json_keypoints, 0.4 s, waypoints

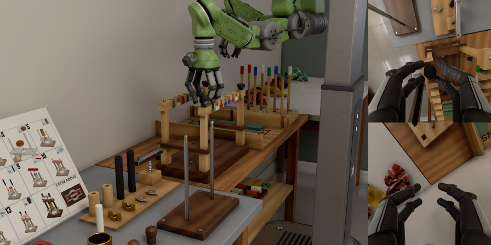R 504 -347 1038, 1 3 -100, 56 83 3, 33, tips 18 -25 146, 18 25 147, -18 24 146, -18 -25 147. L 178 591 1022, 0 0 -100, 98 -21 0, 21, tips 18 19 146, 18 -18 146, -18 -18 146, -18 18 147. Base. Camera -407 1739 1301, 48 -84 -26, -87 -49 -2
{"right": {"points": [502.1, -350.9, 1157.5, 488.8, -369.1, 1036.6, 518.7, -325.0, 1038.5], "thumb": [18.1, -24.6, 146.5], "index": [18.4, 24.7, 146.8], "middle": [-18.4, 24.2, 146.5], "ring": [-18.4, -24.6, 146.9]}, "left": {"points": [178.5, 591.1, 1141.6, 198.3, 586.8, 1021.6, 158.6, 595.3, 1021.6], "thumb": [18.4, 18.6, 146.3], "index": [18.4, -18.0, 146.1], "middle": [-18.4, -17.8, 146.1], "ring": [-18.4, 17.7, 146.5]}, "base": [0.0, 0.0, 0.000]}

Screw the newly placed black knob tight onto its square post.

{"right": {"points": [502.0, -350.4, 1157.6, 489.0, -368.6, 1036.8, 518.6, -324.8, 1038.6], "thumb": [18.1, -25.2, 146.5], "index": [18.4, 24.9, 146.6], "middle": [-18.4, 23.4, 147.0], "ring": [-18.4, -24.1, 146.6]}, "left": {"points": [177.6, 591.1, 1143.6, 196.5, 604.1, 1023.7, 160.4, 578.0, 1023.5], "thumb": [18.4, 19.7, 146.2], "index": [18.4, -20.8, 146.2], "middle": [-18.4, -19.6, 146.1], "ring": [-18.4, 20.6, 146.5]}, "base": [-0.2, 0.0, 0.000]}
